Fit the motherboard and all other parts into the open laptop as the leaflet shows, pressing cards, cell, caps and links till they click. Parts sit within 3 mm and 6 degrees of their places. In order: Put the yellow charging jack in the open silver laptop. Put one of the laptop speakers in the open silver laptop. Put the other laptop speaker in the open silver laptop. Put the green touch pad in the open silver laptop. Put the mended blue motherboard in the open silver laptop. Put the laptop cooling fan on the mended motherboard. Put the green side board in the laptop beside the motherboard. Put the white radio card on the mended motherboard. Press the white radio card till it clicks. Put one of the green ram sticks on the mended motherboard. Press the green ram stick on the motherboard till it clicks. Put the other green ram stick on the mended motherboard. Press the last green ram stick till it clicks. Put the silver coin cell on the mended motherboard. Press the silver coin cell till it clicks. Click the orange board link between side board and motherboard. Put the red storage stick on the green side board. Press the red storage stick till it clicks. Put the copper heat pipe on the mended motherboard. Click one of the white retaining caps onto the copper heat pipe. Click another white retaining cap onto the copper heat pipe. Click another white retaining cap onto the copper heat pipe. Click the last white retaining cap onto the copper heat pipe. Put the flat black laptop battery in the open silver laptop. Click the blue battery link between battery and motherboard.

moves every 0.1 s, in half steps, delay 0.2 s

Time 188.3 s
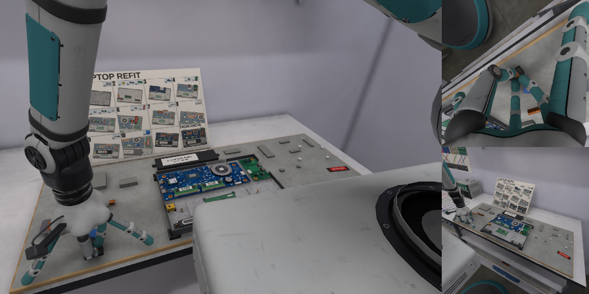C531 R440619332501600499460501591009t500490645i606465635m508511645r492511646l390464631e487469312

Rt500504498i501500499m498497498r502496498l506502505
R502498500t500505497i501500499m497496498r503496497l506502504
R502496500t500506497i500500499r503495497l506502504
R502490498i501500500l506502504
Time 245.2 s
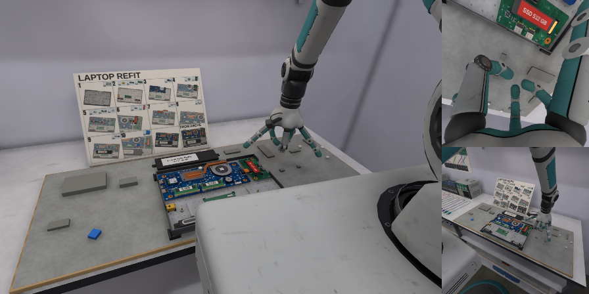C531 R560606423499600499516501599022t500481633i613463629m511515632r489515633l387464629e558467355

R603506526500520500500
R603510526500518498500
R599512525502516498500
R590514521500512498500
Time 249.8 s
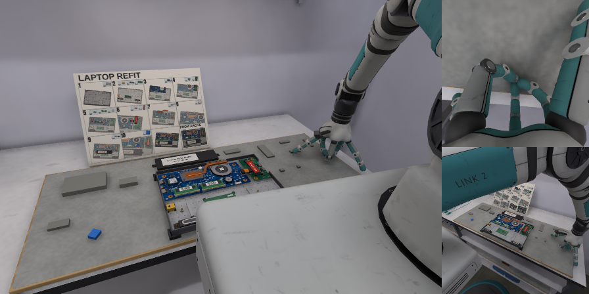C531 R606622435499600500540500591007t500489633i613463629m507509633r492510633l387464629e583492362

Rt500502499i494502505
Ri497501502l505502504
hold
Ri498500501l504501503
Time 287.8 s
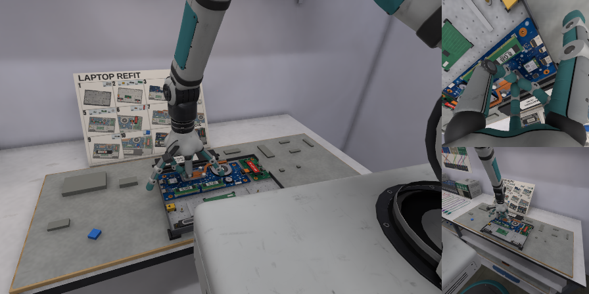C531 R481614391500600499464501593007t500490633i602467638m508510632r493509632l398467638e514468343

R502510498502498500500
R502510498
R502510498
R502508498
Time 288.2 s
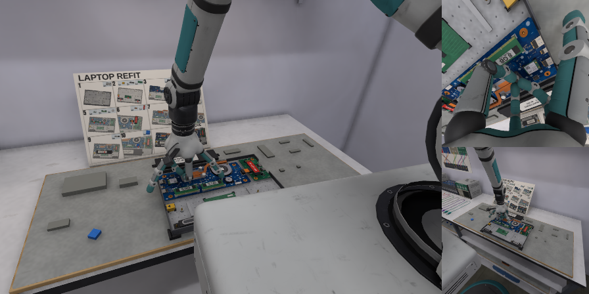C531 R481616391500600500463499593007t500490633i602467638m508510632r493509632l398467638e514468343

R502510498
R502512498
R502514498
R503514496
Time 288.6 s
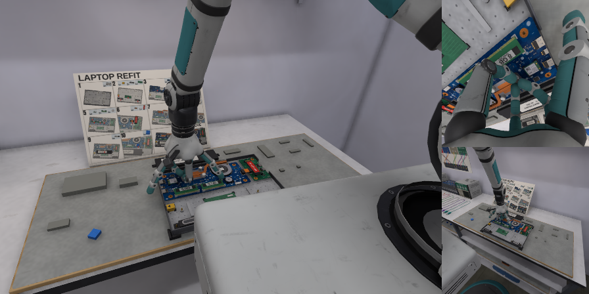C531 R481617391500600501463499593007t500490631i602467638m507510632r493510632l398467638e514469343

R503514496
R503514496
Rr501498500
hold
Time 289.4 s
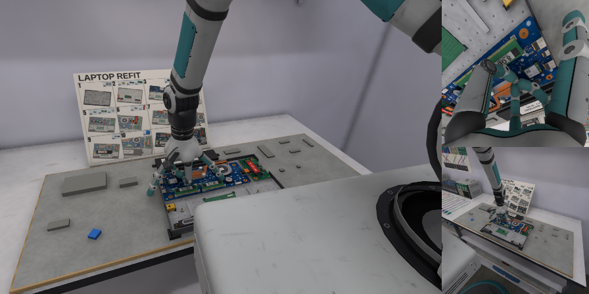C531 R481618391500600501464500593007t500489633i602467638m507510631r493510631l397466637e513471344

hold
hold
R502500498
hold
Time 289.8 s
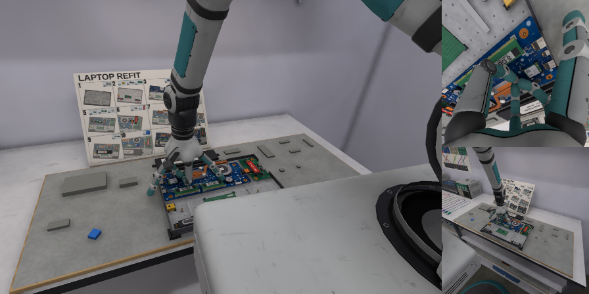C531 R481618391500600501464500593008t500489633i602467638m507510632r493510632l397466637e513471344

hold
Rt500501499m499499500r501499500
Rt500500499m500499500r500499500l500500501
Rt500499500m500501500r500501500l500500501
Rt500499500m501501500r499501500l501500500
Rt500499500m501502500r499502500l501500500
Rt500498500r499502500
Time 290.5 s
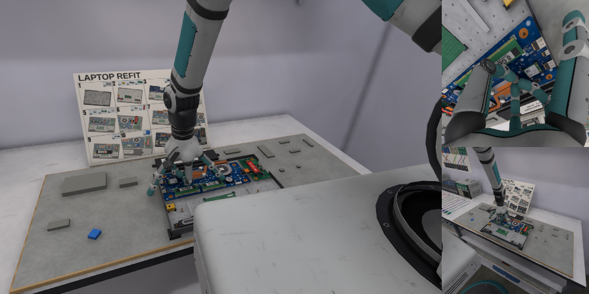C531 R481618391500600501464499593009t500488633i602467638m508510632r492510632l396466637e513471344

R502500498t500495500i501500500m503504500r497504500l499500499
Rt500494500i506498496l495499496
Ri508497494m502503501l493498494
Rt500498500i507497494m501501501r499501501l489497490
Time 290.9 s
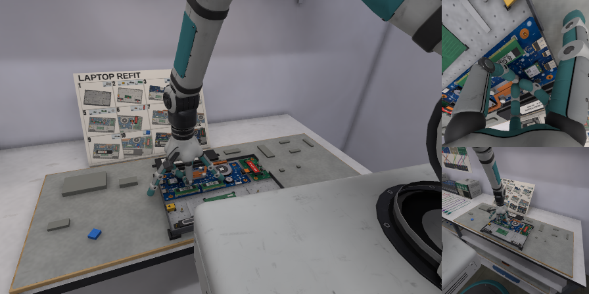C531 R481618391501600501463500593015t500485633i603467637m509513632r491513632l398466638e513471344

R502498498i505498495l489497490
R502494498l489497489
R502488498i503499497l493498493
R502484498i502499498l497499497
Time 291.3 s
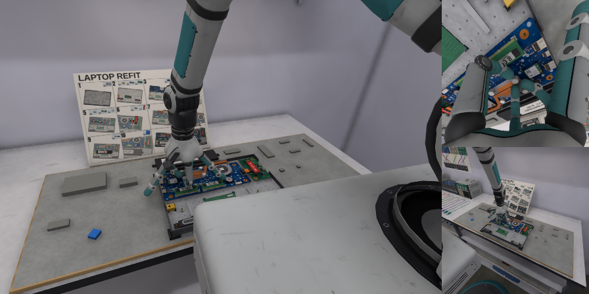C531 R481618391500600500463500593020t500482633i610464632m511515633r489515633l392465633e513471344

R502480498l498499498
R502476500i504499496
R502478500
R502484498l496499496
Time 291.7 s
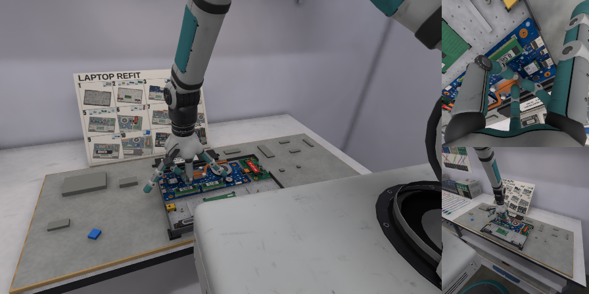C531 R481615391500600501463499593020t500482633i610464632m511515633r489515633l390464632e514468343

R502490498
hold
hold
hold
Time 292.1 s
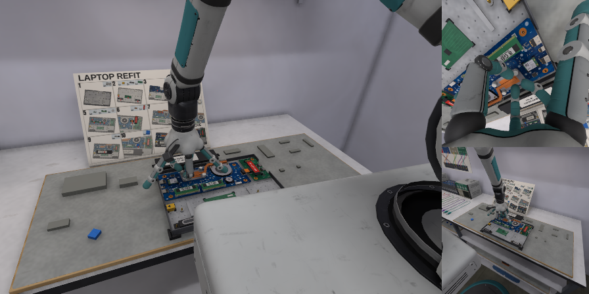C531 R481612391500600501463499593020t500482633i610464631m511515633r489515633l389464631e515466342

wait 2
R502500498t500504500i502499498m498497500r502497500l498499498
R500504500498500500500t500505500m497496500r503496500
R500508500t500505500m497496500r503496500
R502508498t500505500m497496500r503496500
R505508497t500505500m497496500r503496500
R502510498t500505500m497496500r503496500
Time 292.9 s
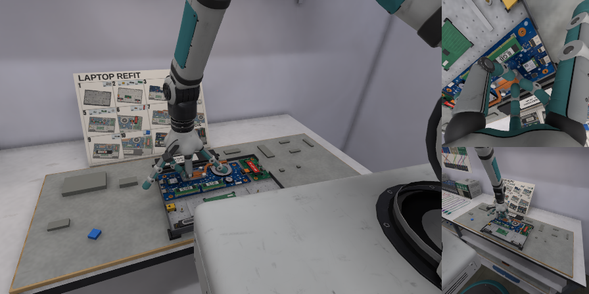C531 R481613391500600500463500593012t500486633i611464631m509512633r491511633l389464631e514467342

R502510498t500505500m497496500r504496500
R502510498t500505500m496495501r504495501
R502510500t500502499
R502512498t500502498i501500499m497498497r503498497l500500499
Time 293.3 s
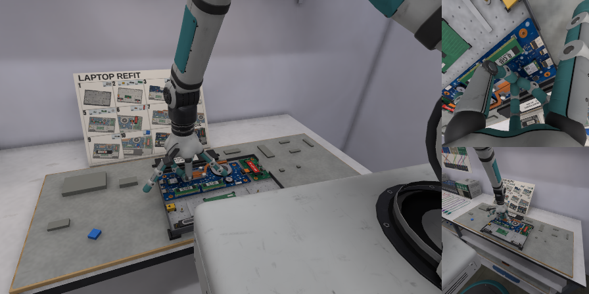C531 R481616391500600499463501593003t500492633i611464631m507508634r493507634l389464631e514469343

R503516496i499501501l502501501
R503518496t500504498i497501502m496498496r503499498l503501502
Ri498501502l501500501
Ri499500501l499500499
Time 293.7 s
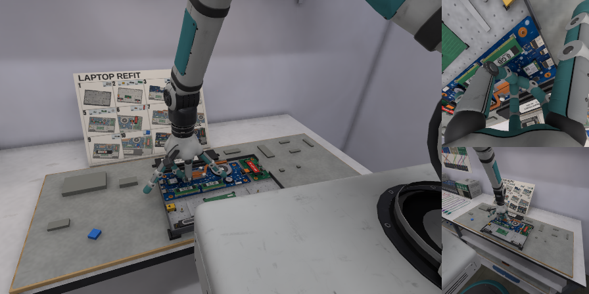C531 R481617391500600500463500593000t500493632i610464632m507506634r494505632l391465633e514470344

hold
Rl499500499
Rl502500501
Rl504501503
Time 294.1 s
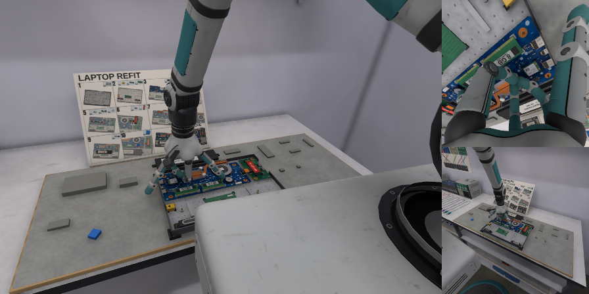C531 R481617391500600500463500593000t500494631i607465635m507506634r494505632l394466635e513470344

Rm496498498
R503508496t500499500i501500499m498500498r502501500l499500500
R503500496t500493501i504499496m501505499r498506501l494498495
R503490496t500489501m504508499r496509501l491497493
R503478496t500488501r496509501
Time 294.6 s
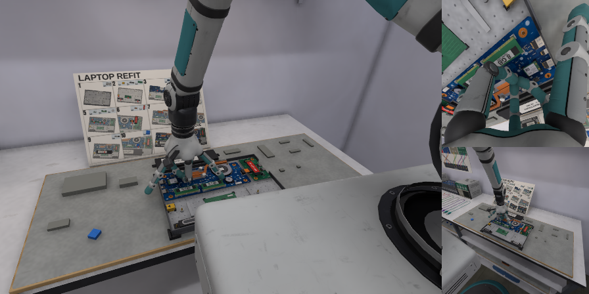C531 R481617391500600500463500593000t500494632i607465634m507506634r494505632l396466637e513470344

R504468499t500493501m503505500
R504464499
R502468498l498499498
R502470498
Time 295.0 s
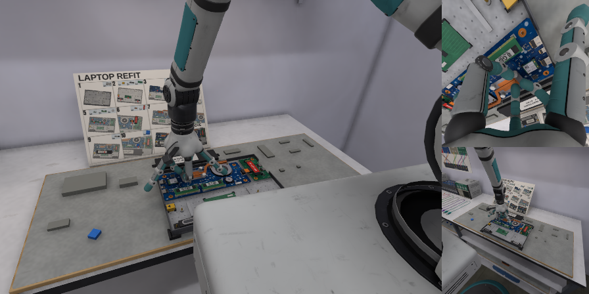C531 R481614391500600500463500593018t500482632i607466635m510513633r490513632l389464631e514467342

R502478498t500501500
R502484500l499500499
R502492500
R502496498
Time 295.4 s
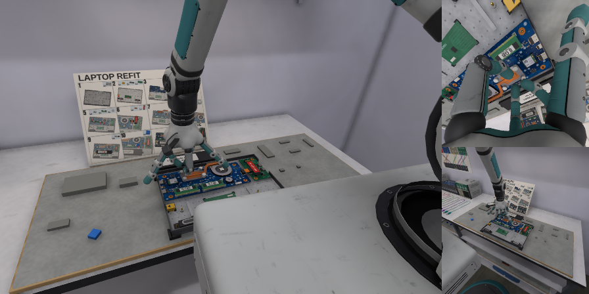C531 R481608391500600500463500593020t500481633i607466635m511514633r490514633l387463629e516463340

hold
R502498498
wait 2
Rt500497502i504498497m501503502r498503502
Rt500482512m510515512r489515512
Rt500455518m526536518r474536518
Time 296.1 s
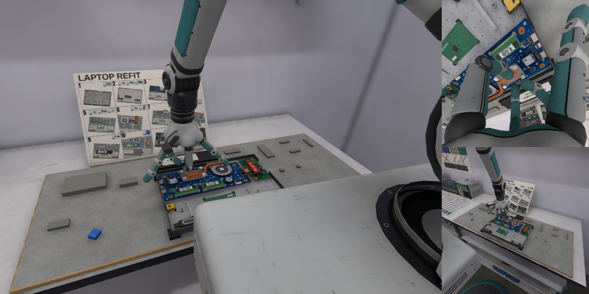C531 R481607391500600500463500593019t500482633i607466635m511514633r490514633l387463629e516463340

Rt500440513i504499496m535548513r465549513
Rt500447503m533544503r468545503
Rt500467496m521529496r479529496
hold
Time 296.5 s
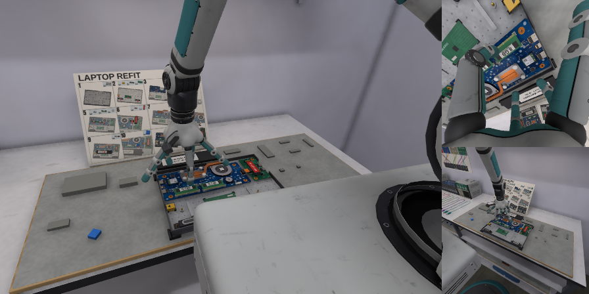C531 R481607391500600500463500593115t500432651i611464631m538552651r462552651l387463629e516463340

hold
hold
R502492502t500506500m498498500r502497500
R501488506t500510500m496494500r504494500
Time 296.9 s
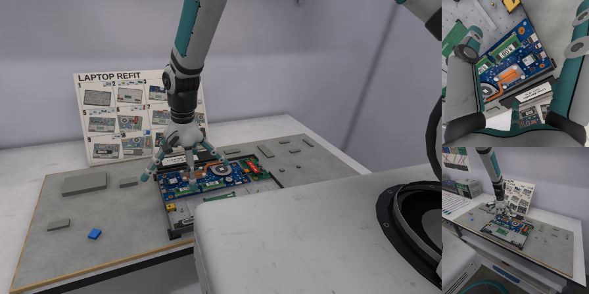C531 R481607391500600500463500593158t500410647i613463629m552572647r448572647l387463629e516463340

R502486514t500512500m494492500r506492500
R502488523t500510499m494491499r506491499
R501490533t500507499m494492499r506491499
R500492538t500505500m494491500r506491500
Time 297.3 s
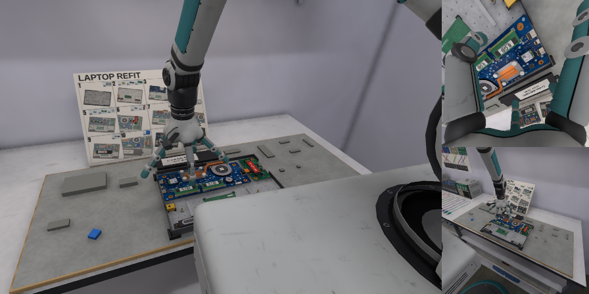C531 R481605394500600500463500593144t500421647i613463629m547566647r453566647l387463629e517463340

R499492544t500505500m494491500r506491500
R500494547t500505500m493491500r507491500
R500496549502502500500t500507500m493491500r507491500
R500498551t500507500m493491500r507491500
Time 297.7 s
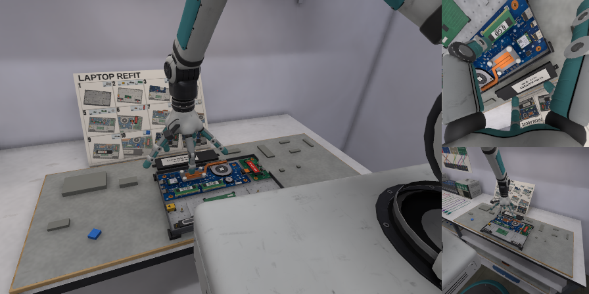C531 R480603402500600499463501593122t500429647i613463629m540555647r460555646l387463629e517466343

R500502549t500508500m493490500r507490500
R498504546t500508500m493490500r507490500
R499506542t500508500m494491500r506492500
R500506538t500508500m497496500r503496500
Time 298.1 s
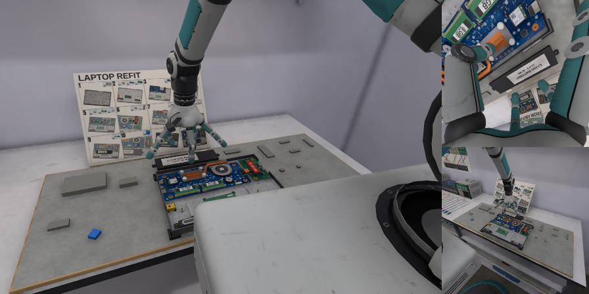C531 R480604413500600500464500593098t500437647i613463629m532544647r468544646l387463629e518471347

R501508533t500509500m498497500r502497500
R501510529t500510500
R501512520t500502500i500500501m498497500r502498500l501500501
R502510514t500504499i497501503m496494499r504495499l503501503
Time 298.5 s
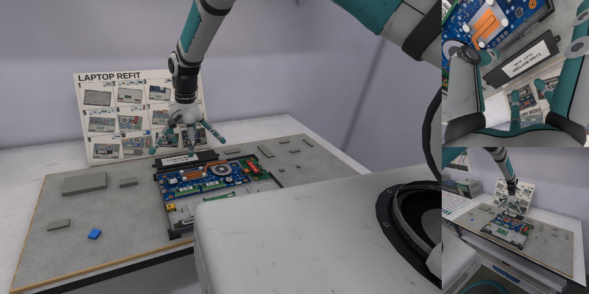C531 R479606421500600500464500593082t500448647i613463629m528538647r472538646l387463629e518478351

R503510509t500502500i500500501m500499500r500499500l501500500
R501506504t500504500m499499500r501499500
R502506500m502503500r498502500l498500498
R502504500m501502500r499502500l496499496
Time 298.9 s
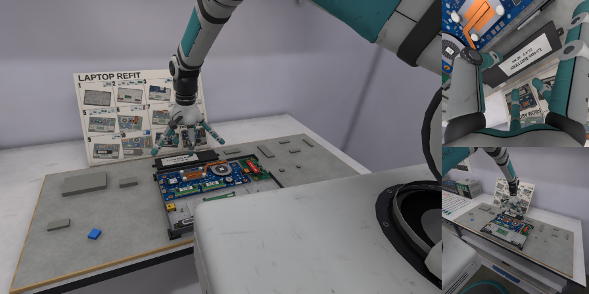C531 R479609424500600500464500593073t500452646i611464631m526535646r474535646l389464631e517482353

Rl496499496
R502500498
Rl496499496
Rl496499496
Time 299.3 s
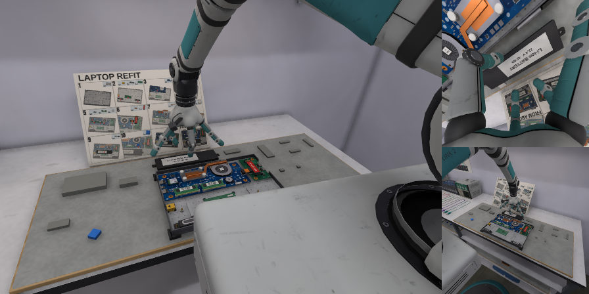C531 R479610425500600500464500593075t500454647i612464629m527537646r473537646l390464632e517484354

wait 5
R502510498
R502522498
R502528498
R500524498
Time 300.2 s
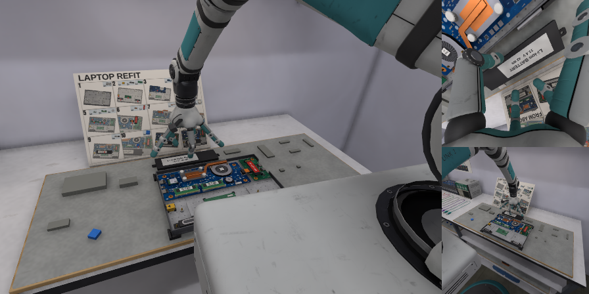C531 R479612424500600500464500593075t500454647i612464629m527537646r473537646l390465632e517484354

R503520496
R502516498
R502512498
R502506498
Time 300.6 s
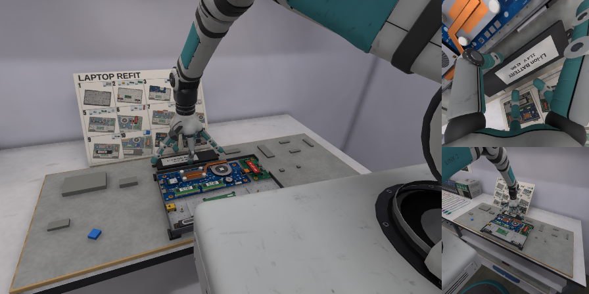C531 R479617424500600500464500593075t500454647i612464629m527537646r473537646l390465632e516488355

hold
R502498498
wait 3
Rt500503500m498497500r501498500l497499497
Rt500507500m496495500r504495500
Rt500510500m494492500r506492500
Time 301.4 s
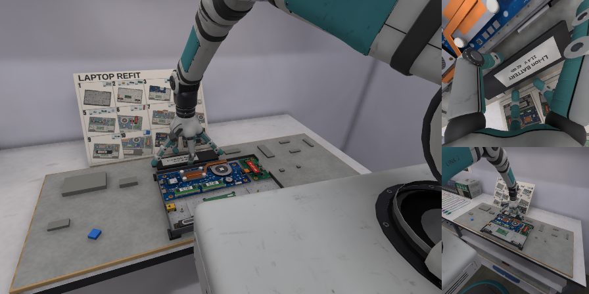C531 R479618424500600500464500593075t500454647i612464629m527537646r473537646l390465632e516490355

Rt500511500m493491500r506491500
Rt500511500m493491500r506491500
Rt500499500m494491500r506491500
Rt500504498m499498499r501498499l498499498
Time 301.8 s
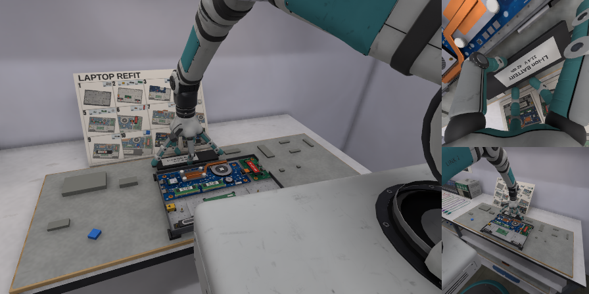C531 R479618424500600500464500593056t500464647i612464629m521529647r479529646l390465632e516490355

Rt500505497i496501504m498496497r502496497l500499500
Rt500508497i494502505m498497497r502497497l503501502
Rt500508498m498495498l505501504
Rt500508497i494502505m497494497r503495498l506502505
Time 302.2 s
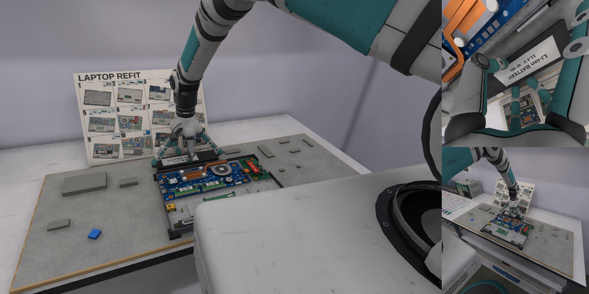C531 R479618424500600500464500593050t500467646i611464630m518527646r481527646l390464632e516489355

Rt500509497i494502505m497493497r503494498l506502505
R502498498t500510496i494502504m496492497r503493497l506502505
R502496498i494502504
R502490498i494502504
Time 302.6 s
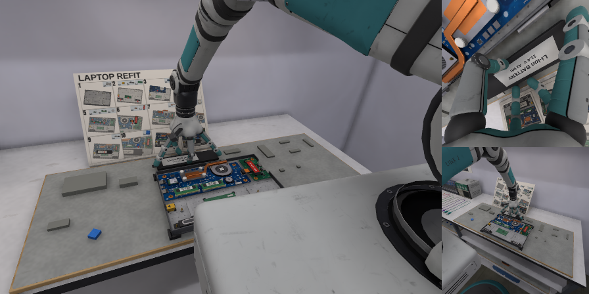C531 R479618424500600500464500593050t500467646i604466637m518528646r482528646l396466637e516490355

R502484498i493502504
R502476500
R502474500i494502503
R502474498i494502503
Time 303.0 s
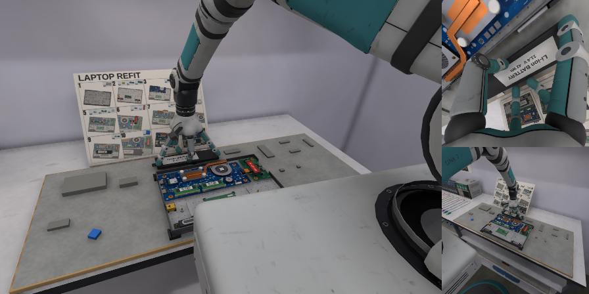C531 R479617424500600500464500593049t500467646i596469641m518527646r482528646l400467640e516488355

R502476498
R502480498
R502486498
hold
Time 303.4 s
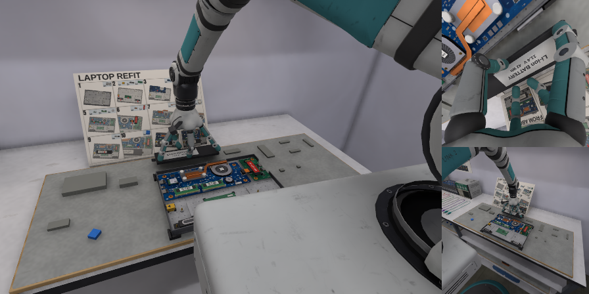C531 R479612424500600500464500593049t500467646i590471645m518527646r482528646l400467640e517485354

hold
hold
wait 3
R508484487
R519474473
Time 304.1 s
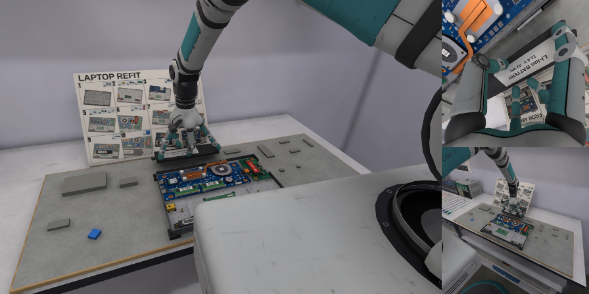C531 R479611424500600500464500593049t500467646i590471645m518527646r482528646l400467640e517484354

R533470449
R545476426
R551482413
R554488408498498500500
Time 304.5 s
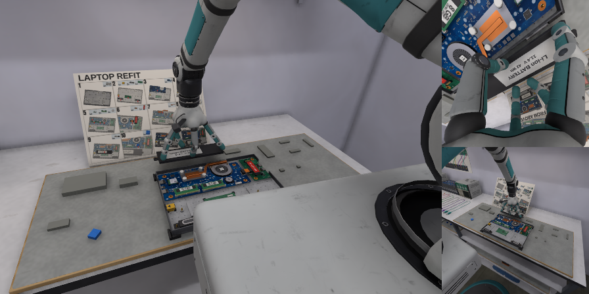C531 R484607417500600501464499593049t500467646i589471645m518527646r482528646l400467640e519476351

R555492406
R555496406
R554502408
R554506412
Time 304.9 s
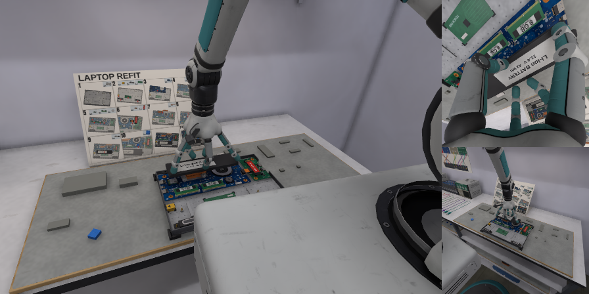C531 R495605397500600500463500593049t500467646i589471645m518527646r482528646l400467640e523462343

R548508421
R540510434
R528512452
R517512470
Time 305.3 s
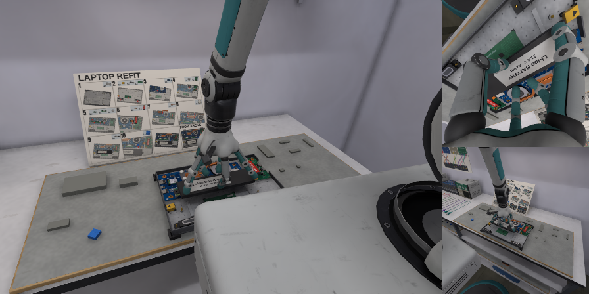C531 R505607380500600500463500593049t500467646i589471645m518527646r482527646l400467640e527454338

R511510486
R505506493
R503502496
hold
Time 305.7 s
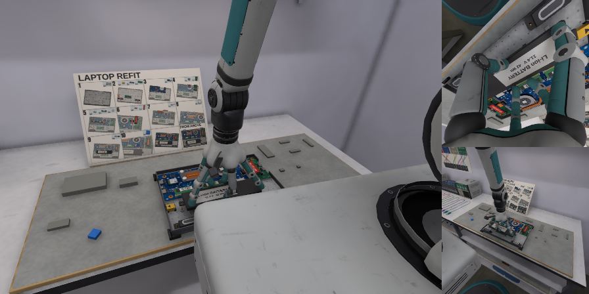C531 R508610374500600500463500593049t500467646i589471645m518527646r482527646l400467640e527454337

hold
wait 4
R502502498
R502508498
R502510498
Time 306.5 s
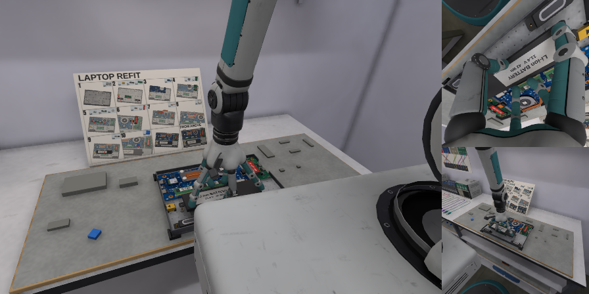C531 R508610374500600500463500593049t500467646i589471645m518527646r482527646l400467640e527454338

R502510498
R502508498502502500500
R502508498
R502506498500500500500
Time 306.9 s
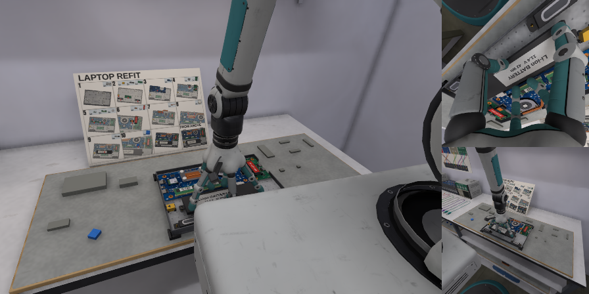C531 R508613374500600500463500593049t500467646i589471645m518527646r482527646l400467640e526456339

R502504498
hold
hold
hold
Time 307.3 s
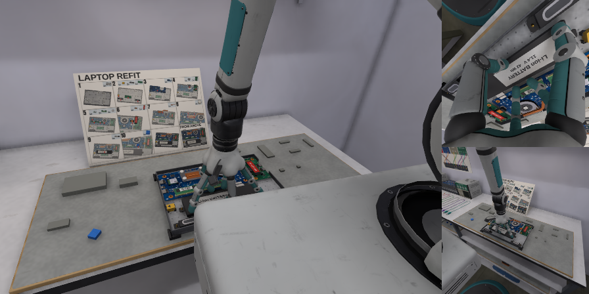C531 R508615374500600500464500593049t500467646i590471645m517527646r482528646l400467640e526457340

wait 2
Rt500508497i502500499m498494497r502494498l499500499
Rt500501499i511497494m501499499r499499500l496499497
Rt500494500i513496492m505504500r495504500l493498494
Rt500491501i517494489m507506501r494506501l491497493
Rt500491501i515495489r494506501
R502500500t500495501i511496491r497504501
Rt500499500l496499497
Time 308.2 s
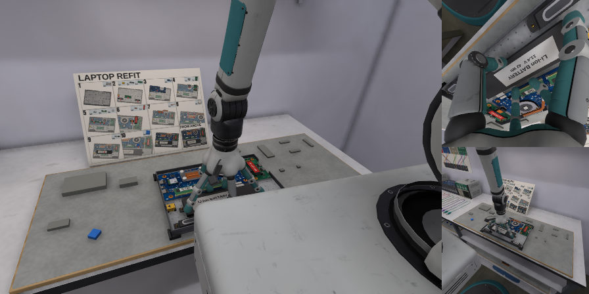C531 R508615374500600500464500593061t500461646i604466636m522531646r478531646l396466637e526457340

Rl496499496
R502496498l496499496
R502494498l496498496
R502490498l497499497
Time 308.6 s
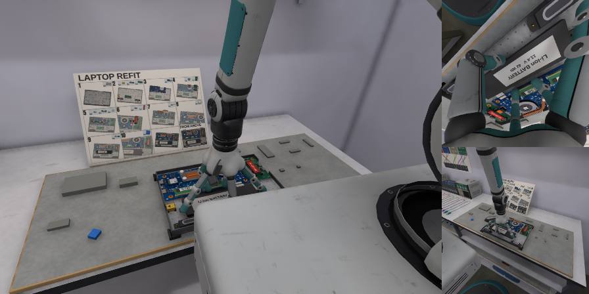C531 R508615374500600500464500593067t500459647i612463629m524533647r476534647l391465633e526457340

R502484498
R502480498
R502476498
R502478500
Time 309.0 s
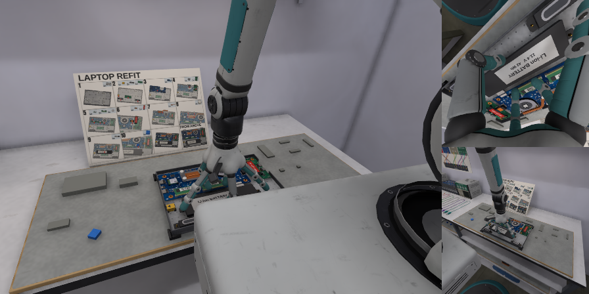C531 R508613374500600500464500593067t500459646i612463629m524533647r476534647l388464629e526456339

R502484498
hold
R502496498
hold
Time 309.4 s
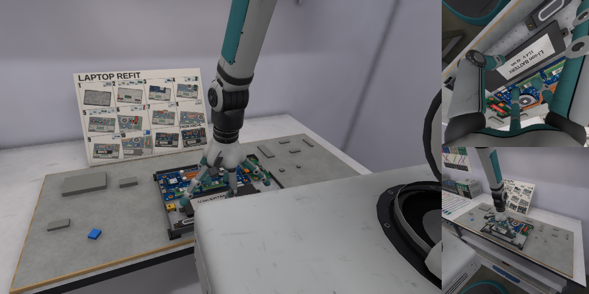C531 R508609374500600500464500593067t500459646i612463629m524533647r476534647l388464629e527453337

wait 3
R485486493500504500500t500503500m498497500r502497500
R466476486500510500500t500507500m496494500r504494500
R438474473500518500500t500510500m494492500r506492500
R415478463500524500500t500511500m493491500r507491500
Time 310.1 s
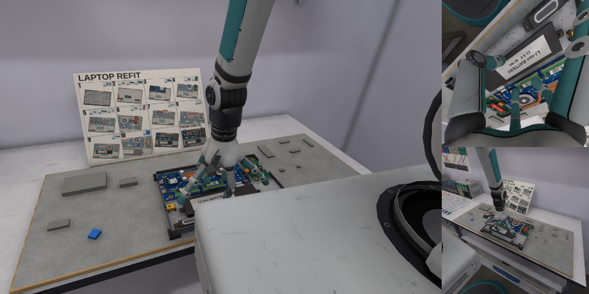C531 R506607373500600500466500594064t500460646i612463629m524532647r476533647l388464629e527452336

R400484459500528500500t500511500m493490500r507490500
R398488456500528502500t500502499m499498499r501498499
R396492454500528502500t500505498i497501503m497496498r503495498l503501503
R396496456500528502500t500502500i501500500m499498500r501498500l499500500
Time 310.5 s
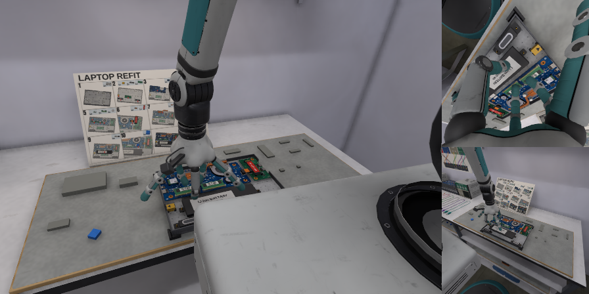C531 R487603365501600500483500599039t500473647i612463629m516522647r484523647l388464629e519451329

R394500456500528502500m498497501r502497501
R396502456500528502500t500502501m498498501r502498501
R396506456500526502500t500501499i499500500m499499499r501498499l501500500
R398510456500524502500t500506498i496501504m497496498r503496498l504501504
